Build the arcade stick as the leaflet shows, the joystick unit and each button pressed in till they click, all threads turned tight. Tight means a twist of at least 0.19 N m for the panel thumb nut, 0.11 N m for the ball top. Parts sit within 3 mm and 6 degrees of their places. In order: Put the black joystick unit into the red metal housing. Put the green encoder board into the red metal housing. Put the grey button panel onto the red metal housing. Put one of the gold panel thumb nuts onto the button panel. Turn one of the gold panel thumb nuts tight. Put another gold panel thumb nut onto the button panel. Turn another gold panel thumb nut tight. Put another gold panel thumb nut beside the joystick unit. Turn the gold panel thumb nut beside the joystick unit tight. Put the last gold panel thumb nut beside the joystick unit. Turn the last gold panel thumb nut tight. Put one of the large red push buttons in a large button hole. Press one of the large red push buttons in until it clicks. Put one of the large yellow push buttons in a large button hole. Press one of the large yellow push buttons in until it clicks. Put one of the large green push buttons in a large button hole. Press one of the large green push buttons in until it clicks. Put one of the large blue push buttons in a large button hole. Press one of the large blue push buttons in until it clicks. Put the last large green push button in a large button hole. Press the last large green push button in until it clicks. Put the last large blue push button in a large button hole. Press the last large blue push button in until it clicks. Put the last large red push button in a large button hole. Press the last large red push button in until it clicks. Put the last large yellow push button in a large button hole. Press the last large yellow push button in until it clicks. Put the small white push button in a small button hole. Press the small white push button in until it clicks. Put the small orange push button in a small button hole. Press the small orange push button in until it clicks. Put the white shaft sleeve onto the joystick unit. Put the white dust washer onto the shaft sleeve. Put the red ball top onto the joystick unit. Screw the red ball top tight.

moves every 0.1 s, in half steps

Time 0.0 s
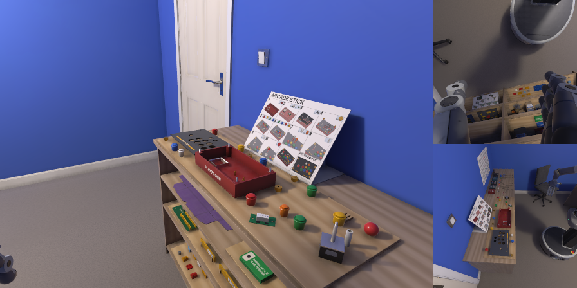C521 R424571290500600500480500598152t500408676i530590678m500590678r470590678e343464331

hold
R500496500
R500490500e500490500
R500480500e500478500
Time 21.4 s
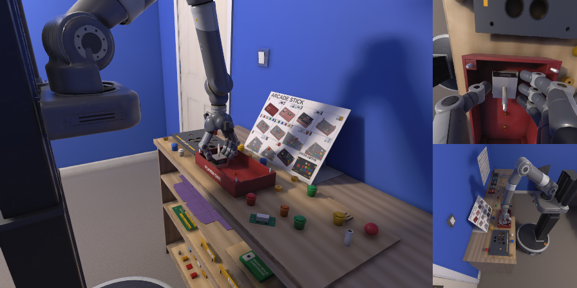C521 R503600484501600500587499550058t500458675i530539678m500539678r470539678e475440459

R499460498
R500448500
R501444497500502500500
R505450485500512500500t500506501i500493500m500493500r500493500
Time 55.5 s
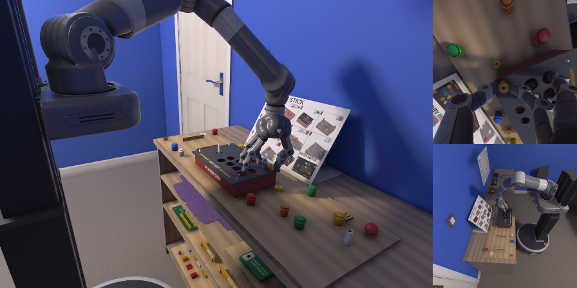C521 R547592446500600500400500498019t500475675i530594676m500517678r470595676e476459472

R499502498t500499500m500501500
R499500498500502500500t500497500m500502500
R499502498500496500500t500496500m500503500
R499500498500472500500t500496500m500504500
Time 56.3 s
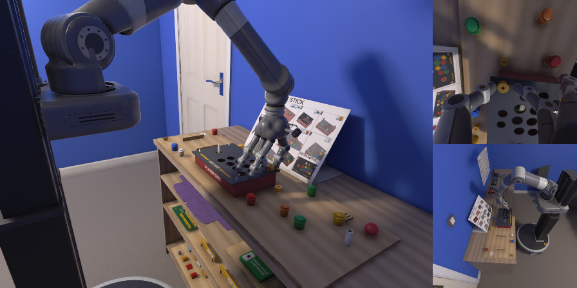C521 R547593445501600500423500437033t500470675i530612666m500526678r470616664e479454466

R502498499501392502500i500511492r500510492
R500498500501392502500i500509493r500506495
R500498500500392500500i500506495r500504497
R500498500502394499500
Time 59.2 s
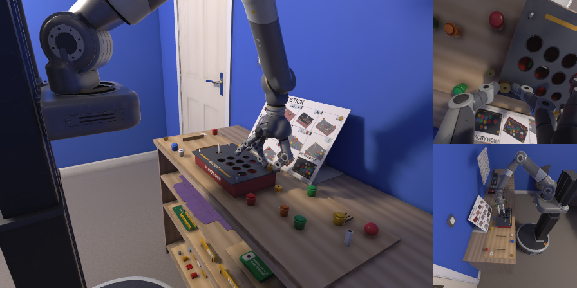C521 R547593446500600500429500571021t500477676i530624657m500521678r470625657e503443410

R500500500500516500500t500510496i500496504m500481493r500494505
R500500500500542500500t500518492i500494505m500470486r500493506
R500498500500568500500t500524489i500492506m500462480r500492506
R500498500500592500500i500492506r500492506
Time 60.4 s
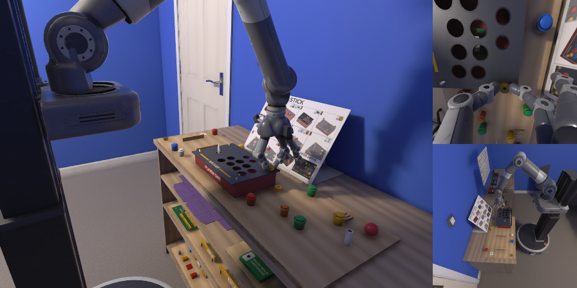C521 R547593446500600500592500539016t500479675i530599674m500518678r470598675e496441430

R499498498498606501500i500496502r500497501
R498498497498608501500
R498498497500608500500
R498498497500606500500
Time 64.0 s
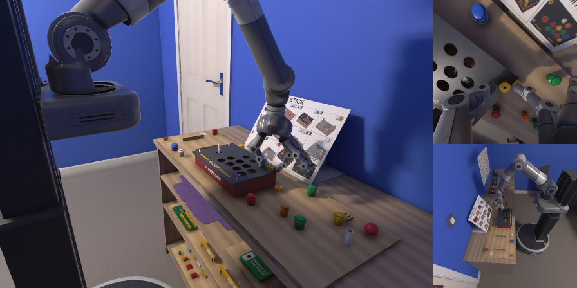C521 R547592446500600500595500468034t500470675i530624657m500527678r470624657e492441439

R502500499501392502500
R500500500500392500500
R498500501500392500500
R497500499500392500500
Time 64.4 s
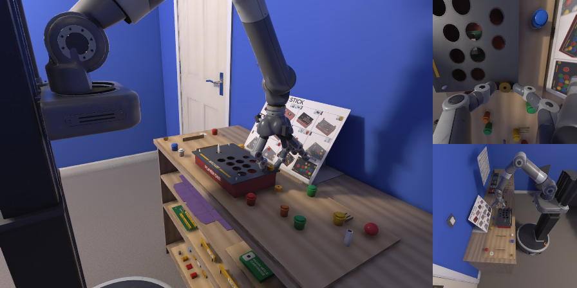C521 R547593446500600500587500550034t500470675i530624657m500527678r470624657e496440430

R502500499501392502500
R502502499501394502500
R500502500500402500500t500504500m500495500
R498500501500420500500
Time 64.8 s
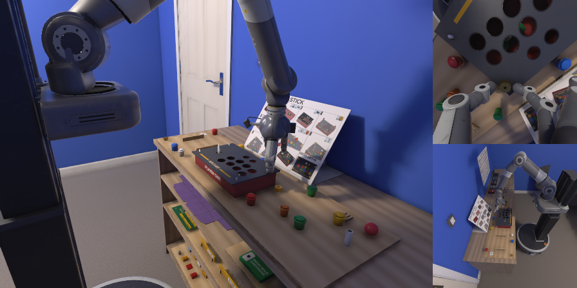C521 R547593446500600500524500597032t500471675i530624657m500526678r470624657e499441421

R498500501500448500500t500504500m500495500
R499500498500478500500t500504500m500495500
R500500500t500504500m500495500
Rt500504501m500499500
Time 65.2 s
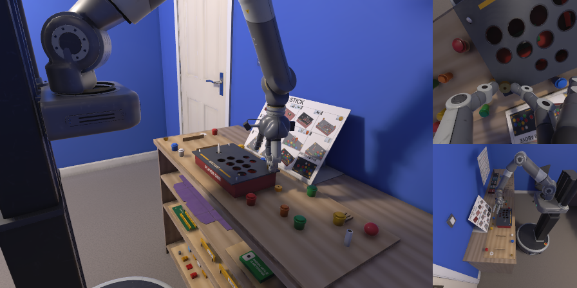C521 R547593446500600500499500600022t500476675i530624657m500521678r470624657e500441418

Rt500504501
Rt500503499m500491497
R500500500500506500500t500512494i500495504m500476490r500494505
R500500500500528500500t500521490i500493506m500464482r500493506
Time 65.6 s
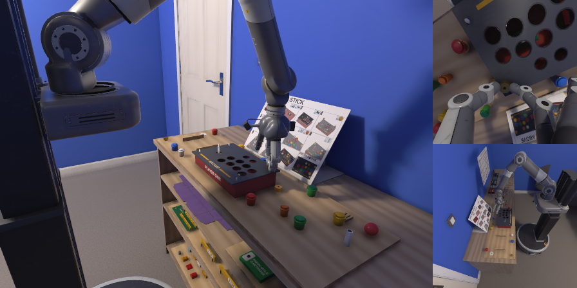C521 R547593446500600500504500600017t500478675i530622659m500519678r470621660e500441418

R499500498500556500500t500523489i500492506m500462480r500492506
R499498498500582500500i500492506r500492506
R499498498500600500500t500523490i500492506r500492506
R501500497500608500500i500492505r500492505
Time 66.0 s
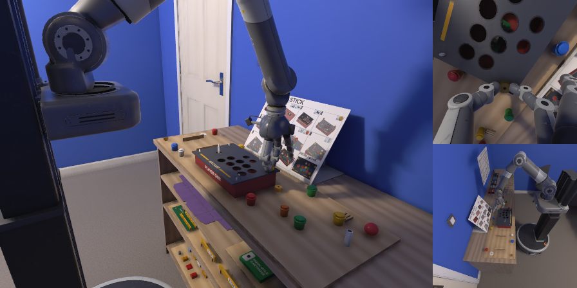C521 R547593446500600500565500576016t500479675i530612667m500519677r470612667e498441424

R499498498500610500500i500492505r500492505
R499498498498610501500i500492505r500492505
R499500498498610501500i500492505r500492505
R499500498500610500500i500492505r500492504
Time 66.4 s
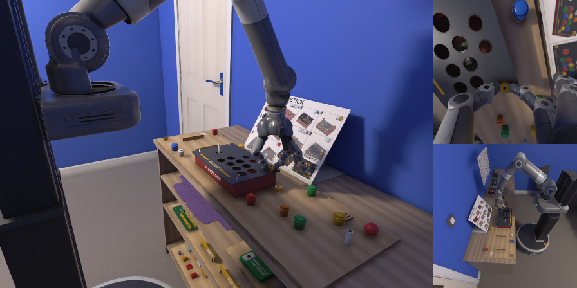C521 R547593446500600500600500501016t500479675i530602673m500519677r470602673e495441433

R499498498500608500500i500493503r500493503
R499500498498608501500
R498500497498608501500i500497501r500497502
R498500497500608500500
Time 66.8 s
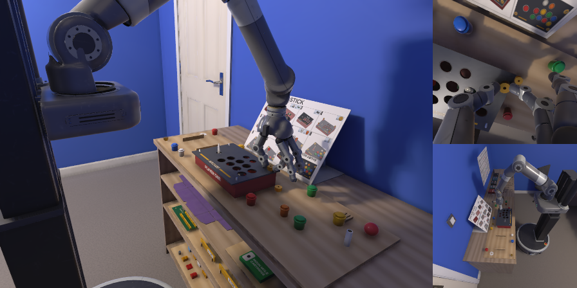C521 R547593446500600500568500426016t500479675i530596675m500518677r470596676e491443443

R498500497500608500500
R498500497498608501500i500498501
R497500499498608501500
R497500499497608499500
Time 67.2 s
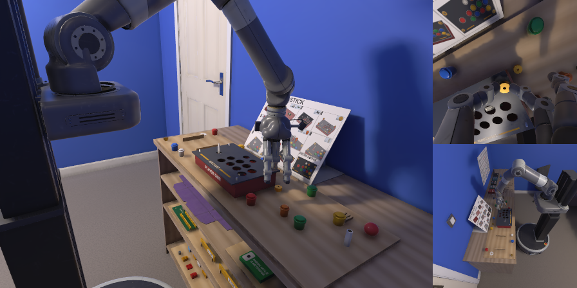C521 R547593445500600500490500400016t500478675i530595676m500518677r470595677e486447454

R496500498499608498500
R496500498500608500500
R499500498500608500500
R497500499498608501500
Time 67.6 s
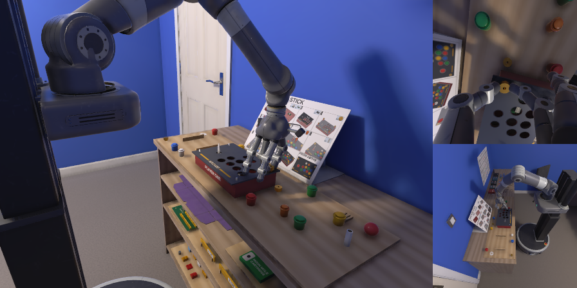C521 R547593446500600500419500441016t500478675i530594676m500518677r470595677e481453464

R497500499498606501500
R499500498500590500500
R499500498500568500500t500518492m500472487
R499500498500538500500t500506498m500490497
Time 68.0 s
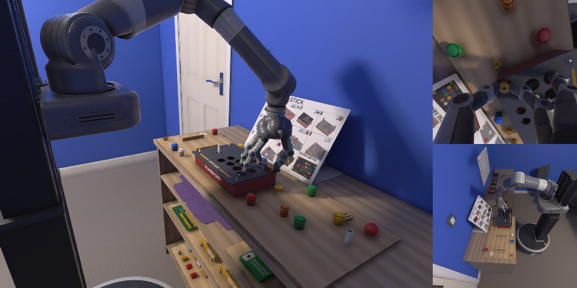C521 R547593446500600500400500498017t500478675i530594676m500518678r470595677e477460472

R499500498500514500500t500499500m500501500
Rt500498500m500502500
R499500498498496501500t500497500m500503500
R499500498500472500500t500496500m500503500
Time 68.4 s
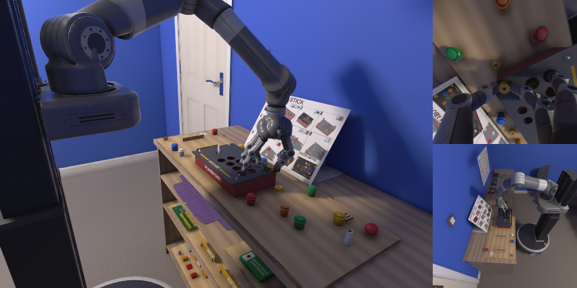C521 R547593445500600500400500498023t500475676i530594676m500521678r470595677e477460472

R500500500500444500500t500494500i500515492m500506500r500514492
R500498500500418500500i500517491r500517491
R498498501500398500500t500498500i500517490m500504500r500517490
R500498500500390500500i500516489r500514490
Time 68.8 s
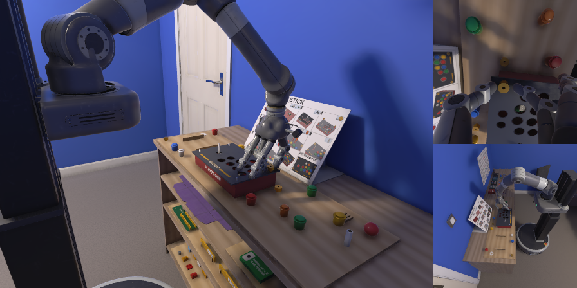C521 R547593445500600499423500436033t500470676i530612667m500527678r470613667e480454466

R502498499502390499500i500513490r500511491
R502498499502392499500i500509492r500511491
R500498500500392500500
R501498502501392502500i500505496
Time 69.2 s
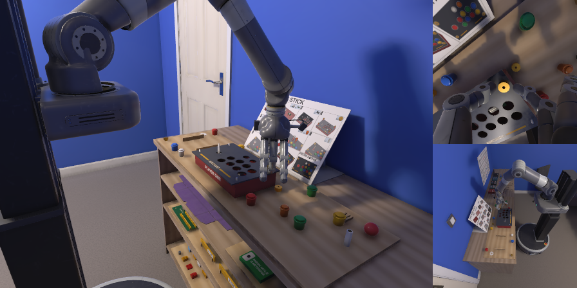C521 R547593445501600500487500401033t500470676i530620661m500527678r470623659e485447456

R501498502501392502500i500505496
R500500500500392500500
R500500500500392500500
R500500500501392502500
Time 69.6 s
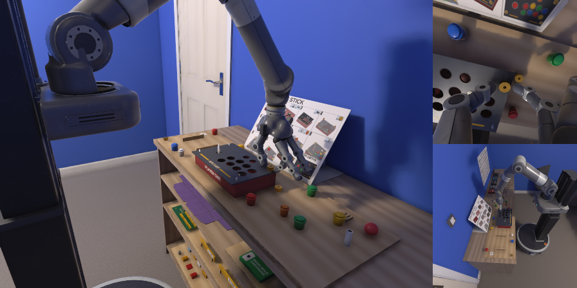C521 R547593446500600500573500432033t500470676i530624657m500527678r470624657e489443446

R500498500501392502500
R500498500500392500500
R499500498500392500500
R500500500501392502500
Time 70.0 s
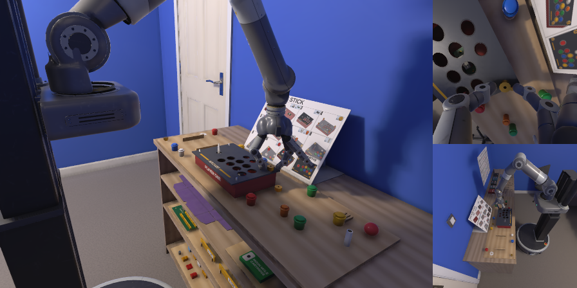C521 R547593445500600500600500509033t500470676i530624657m500527678r470625657e494441436

R500500500501392502500
R500500500500392500500
R500502500500392500500
R500502500501392502500
